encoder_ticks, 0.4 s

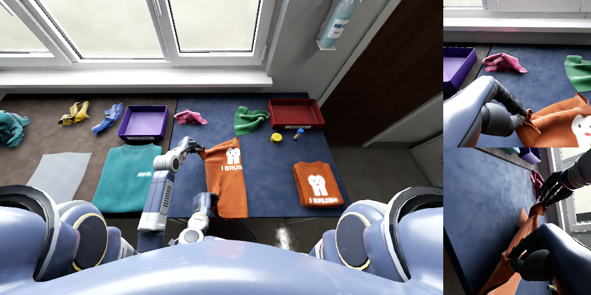R joints 17 -13 -95 88 -59 -89 45, 221 44 89, 20 -46 -86, 92 40 0, 0, tips 15 47 123, 23 56 127, 4 42 123, -12 47 122, -28 49 109. L joints 15 -9 -18 98 12 -42 30, 472 108 115, 21 -53 -82, -93 -37 0, 0, tips 12 -40 124, 22 -50 126, 6 -53 126, -12 -46 122, -28 -49 109. Torso joints 692. Base. Head 0 60. Camera 99 0 776, 50 0 -87, 0 -100 0
2247,1902,964,3051,1372,1041,2564,0,15,47,123,23,56,127,4,42,123,-12,47,122,-28,49,109,2220,1948,1847,3162,2186,1571,2384,0,12,-40,124,22,-50,126,6,-53,126,-12,-46,122,-28,-49,109,692,0,0,2048,2049,2733

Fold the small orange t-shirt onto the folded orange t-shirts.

2418,1822,864,2919,1270,1121,2558,0,21,84,98,19,27,113,5,35,118,-12,47,122,-28,50,109,2233,1921,1920,3086,2349,1668,2244,0,21,-84,97,18,-25,112,5,-38,118,-12,-47,122,-28,-50,109,692,0,0,2048,2049,2733
